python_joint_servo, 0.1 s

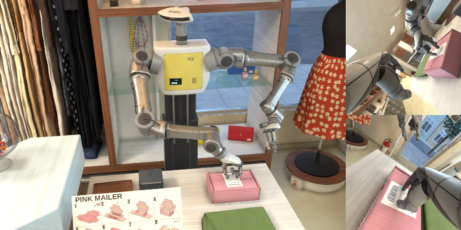R joints 55 10 -68 80 62 -52 -13, 569 188 89, 1 1 -100, 8 100 1, 17, tips 15 27 134, 16 74 135, 7 47 80, -11 44 71. L joints -6 87 -37 128 114 28 -73, 495 402 180, 71 -2 -70, -55 60 -58, 39, tips 12 -13 134, 16 -89 135, 7 -47 80, -11 -43 72. Torso joints 869. Base. Camera 1902 -201 1118, -89 7 -45, 9 100 -3
right.servo_j([0.965, 0.168, -1.195, 1.393, 1.077, -0.904, -0.226])
right.gripper.move(0.017)
right.move_thumb(0.015, 0.027, 0.134)
right.move_index(0.016, 0.074, 0.135)
right.move_middle(0.007, 0.047, 0.080)
right.move_ring(-0.011, 0.044, 0.071)
left.servo_j([-0.110, 1.511, -0.641, 2.240, 1.983, 0.487, -1.275])
left.gripper.move(0.039)
left.move_thumb(0.012, -0.013, 0.134)
left.move_index(0.016, -0.089, 0.135)
left.move_middle(0.007, -0.047, 0.080)
left.move_ring(-0.011, -0.043, 0.072)
torso.move(0.869)
base.move(0.000, 0.000, 0.000)

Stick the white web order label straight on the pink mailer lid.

right.servo_j([0.964, 0.164, -1.197, 1.379, 1.085, -0.903, -0.236])
right.gripper.move(0.018)
right.move_index(0.016, 0.074, 0.136)
right.move_ring(-0.011, 0.043, 0.072)
left.servo_j([-0.107, 1.505, -0.643, 2.237, 1.987, 0.490, -1.279])
left.gripper.move(0.038)
left.move_thumb(0.013, -0.013, 0.134)
left.move_index(0.017, -0.088, 0.135)
